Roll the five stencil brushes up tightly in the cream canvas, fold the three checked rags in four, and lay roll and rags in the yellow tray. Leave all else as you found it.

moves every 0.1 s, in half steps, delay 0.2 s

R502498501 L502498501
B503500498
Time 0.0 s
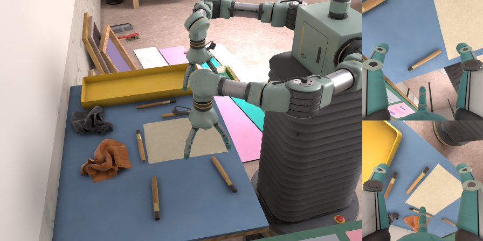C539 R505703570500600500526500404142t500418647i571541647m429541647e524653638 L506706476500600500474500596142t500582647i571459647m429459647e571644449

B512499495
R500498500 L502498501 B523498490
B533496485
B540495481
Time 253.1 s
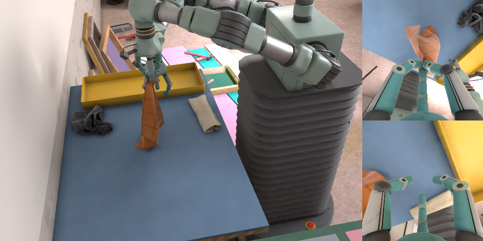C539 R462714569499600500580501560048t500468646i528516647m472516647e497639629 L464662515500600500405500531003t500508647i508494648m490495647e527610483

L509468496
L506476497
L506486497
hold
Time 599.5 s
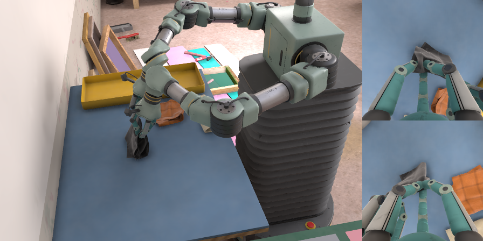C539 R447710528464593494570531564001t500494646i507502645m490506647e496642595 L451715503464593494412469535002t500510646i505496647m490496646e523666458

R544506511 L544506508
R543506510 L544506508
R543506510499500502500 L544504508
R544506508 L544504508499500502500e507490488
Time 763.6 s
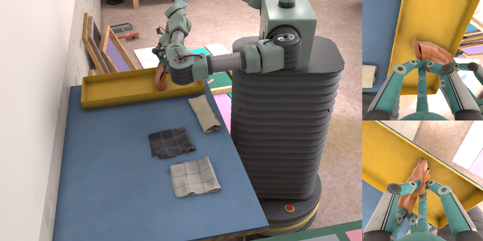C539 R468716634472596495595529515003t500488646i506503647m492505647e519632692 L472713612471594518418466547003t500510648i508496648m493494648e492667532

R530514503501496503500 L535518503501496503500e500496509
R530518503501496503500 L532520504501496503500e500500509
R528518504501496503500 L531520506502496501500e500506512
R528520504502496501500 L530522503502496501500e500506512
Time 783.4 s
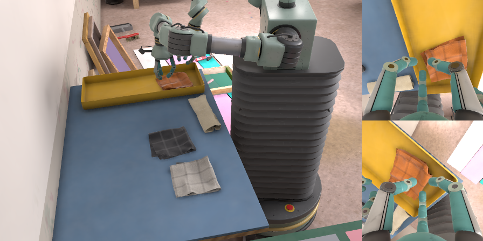C539 R491717638469595495591531527030t500477647i520512647m480511647e527628701 L466716604496600494453503588027t500521646i518489647m481489647e492645542

hold
R502498496499502497500t500492500i507504500m493504500 L509494484500496500500
R500496496497506496500t500487500i511506500m489507500 L515490469500494500500
R498496495497512494500i510506500 L524484447502488501500
R499496493498516492500 L530480432503484499500
R498496492498518492500 L537478416503480499500
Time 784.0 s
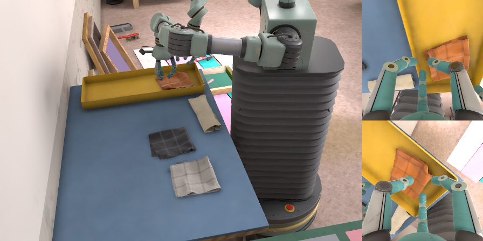C539 R490717638470595495592530525047t500468647i527516647m473516647e527628701 L468715601496600494451503587027t500521646i518489647m481489647e492645539

R496496491496520491500 L541476408503478499500
R496496491496522491500 L544474403503478499500
R496496491497522489500 L544472403503478499500
R498496492497522489500 L544474403503476499500
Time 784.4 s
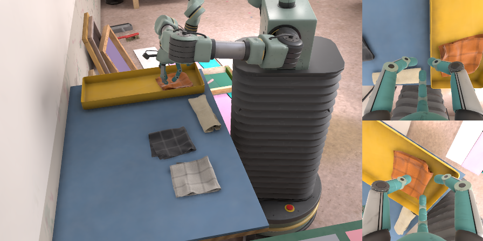C539 R490717637475597496596525513055t500464647i531518647m469518647e525629700 L474712586496600495440502580027t500521646i518489647m481489647e493642524

R495496493497522489500 L544474403501476498500
R497496494497524489500 L544474403501476498500
R497496494499524490500 L544474403501478498500
R497496494499522490500 L544474403503478499500
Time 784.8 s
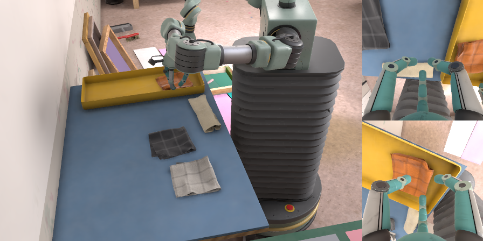C539 R489716636481598497598519501056t500464647i531518647m469518647e524630698 L481708571497600497431500572027t500521646i518489647m481489647e499640505

R495496493499522490500 L544474403503478499500
R495496493499522490500 L544474403501476498500
R498496492499522490500 L544474403501476498500
R497496494499522490500 L544474403501476498500
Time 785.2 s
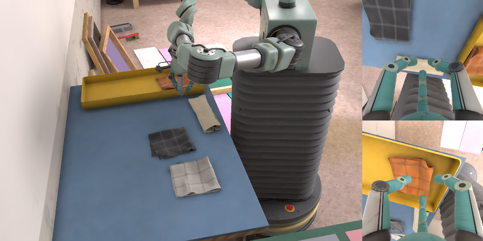C539 R488716635487599498598513486056t500464647i531518647m469518647e522630696 L488704554498600498421499562027t500521646i518489647m481489647e508639487

R497496494499524490500 L543474405501478498500
R497496494500524491500 L545474406501478498500
R497496494500522491500 L544474408501478498500
R496496495500520491500 L539476416501480498500
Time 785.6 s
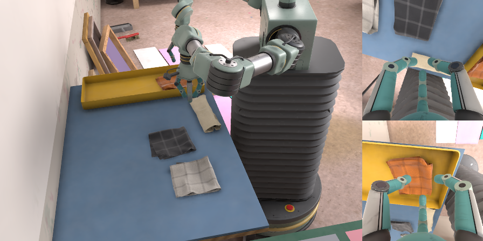C539 R487716633494600498595506471056t500464647i531518647m469518647e520631694 L496699534499600499412499548027t500521646i518489647m481489647e522640471

R497496496502518492500 L534480430501482498500
R498498499501514494500 L526484448501486498500
R498498499500508496500 L520486463498490499500
L512490479
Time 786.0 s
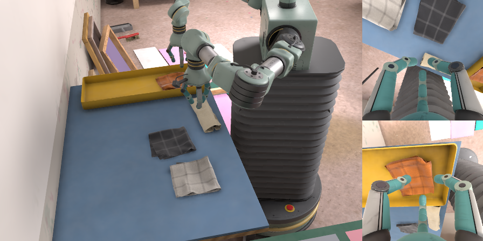C539 R486715632499600500591501459056t500464647i531518647m469518647e518632691 L503695519500600500407500537027t500521646i518489647m481489647e537642460

R502498501500502500500 L507494492
hold
L502498501500500500500
hold
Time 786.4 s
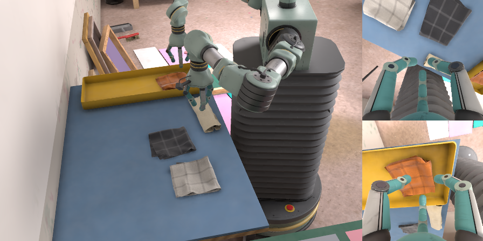C539 R486716632500600500590500456056t500464647i531518647m469518647e518632690 L505694515500600500406500534027t500521646i518489647m481489647e542643457

hold
hold
R503498504 L503496504
L502496505
hold
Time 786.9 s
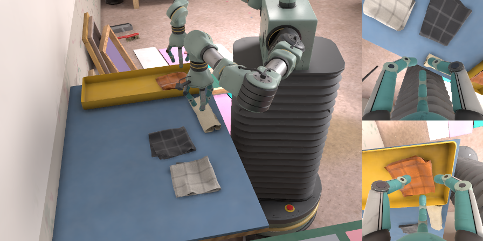C539 R486716632500600500590500456056t500464647i531518647m469518647e518632690 L505694515500600500406500534027t500521646i518489647m481489647e543643456

L503498504
hold
hold
B500501503
B500502511
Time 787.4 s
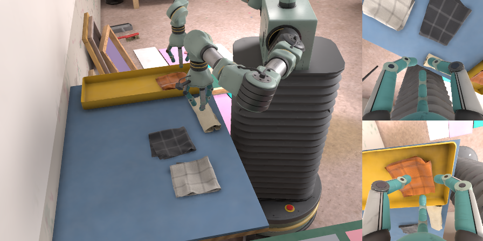C539 R486716632500600500590500456056t500464647i531518647m469518647e518632690 L505694515500600500406500534027t500521646i518489647m481489647e542643457

B500504522
B500506534
B500509544
B500511554
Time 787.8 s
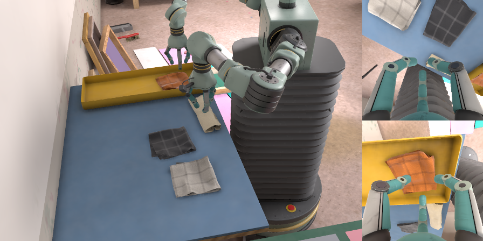C539 R484716626500600500592500460056t500464647i531518647m469518647e515632687 L508694511500600500404500529027t500521646i518489647m481489647e546643454

B500512562
B500513569
B500514574
B500515578
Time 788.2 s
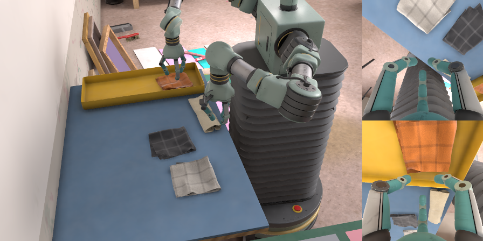C539 R479716602500600500597500476056t500464647i531518647m469518647e500632669 L522694491500600500401500513027t500521646i518489647m481489647e568643443

B500515579
B499515578
B499514576
B500514572
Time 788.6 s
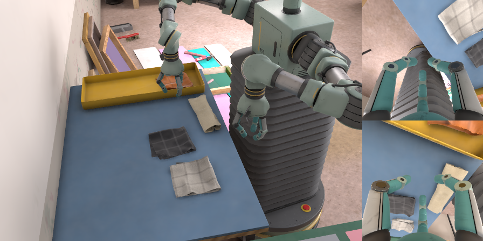C539 R480716568500600500600500499056t500464647i531518647m469518647e485632638 L547694470500600500401500490027t500521646i518489647m481489647e602643434

B500513566
B500511559
B500509550
B500507540
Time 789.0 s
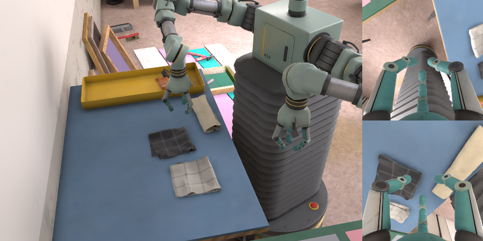C539 R487716538500600500598500520056t500464647i531518647m469518647e477632607 L573694457500600500405500469027t500521646i518489647m481489647e635643433

B500506529
B500503517
hold
hold
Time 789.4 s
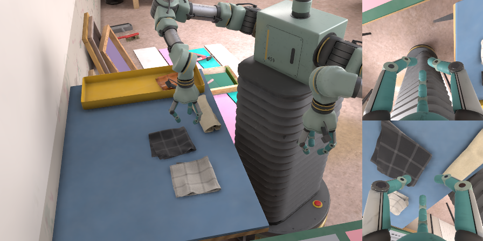C539 R493715523500600500595500531056t500464647i531518647m469518647e476632588 L587694452500600500409500459027t500521646i518489647m481489647e654643435

R498504504 B500500500
R501512503
R503522499
R503530499
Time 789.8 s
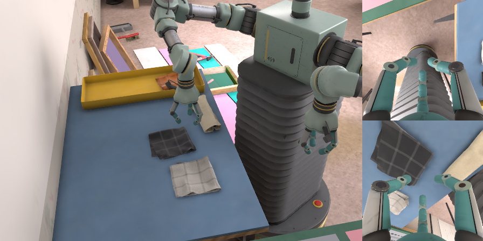C539 R493716523500600500595500531056t500464647i531518647m469518647e476632587 L588694452500600500409500459027t500521646i518489647m481489647e655643436

R498536499
R497540501
R498542504
R499542502
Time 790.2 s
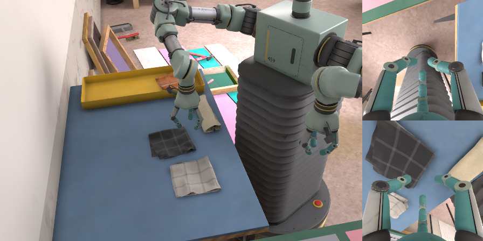C539 R493722522500600500595500531056t500464647i531518647m469518647e475635585 L588694452500600500409500458027t500521646i518489647m481489647e656643436

R499544502
R500542500
R499538502
R501532503
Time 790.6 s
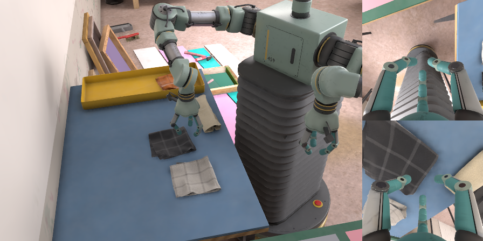C539 R493730522500600500595500531056t500464647i531518647m469518647e474641584 L588694452500600500409500458027t500521646i518489647m481489647e656643436

R501524503
R501518503
hold
hold
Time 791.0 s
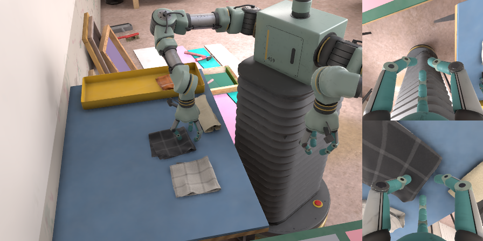C539 R493736522500600500595500531056t500464647i531518647m469518647e474645582 L588694452500600500409500458027t500521646i518489647m481489647e656643436

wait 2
R501498503
R501500503
hold
R501502503
hold
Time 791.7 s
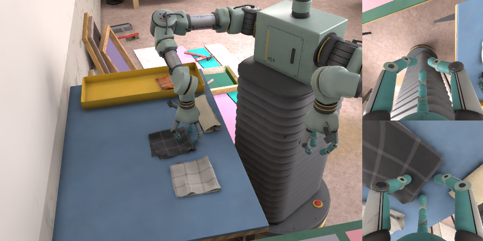C539 R493737522500600500595500531056t500464647i531518647m469518647e474646582 L588694452500600500409500458027t500521646i518489647m481489647e656643436

R501502503500498500500
R501502503
hold
hold
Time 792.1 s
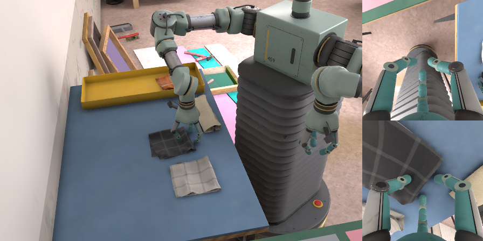C539 R493738522500600500595500531056t500464647i531518647m469518647e474647582 L588694452500600500409500458027t500521646i518489647m481489647e656643436

R499500502t500504500i496497500m505497500
R497500501
R496500500t500504500i496498500m505497500
R496500503t500504500i495498500m505497500
R496500503t500504501i495498500m505497500
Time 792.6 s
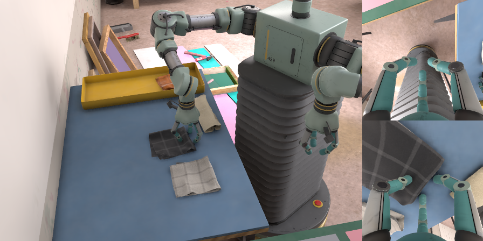C539 R492738522500600500595500532051t500466646i530517647m471517647e474647582 L588694452500600500409500458027t500521646i518489647m481489647e656643436

R495500502t500504501i496497500m505497500
R495500502t500505500i496497500m505497500
R495502502t500506500i496497500m505497500
R496502503t500506500i495498500m505497500
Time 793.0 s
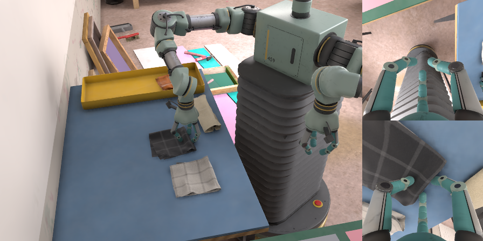C539 R491738521500600500595500532038t500472647i524514647m478513647e474647582 L588694452500600500409500458027t500521646i518489647m481489647e656643436

R496502503t500505500i495498500m505497500
R496504503t500505500i495497500m505497500
R496504503t500505500i495497500m506496499
R496504503t500505500i495496500m506496499
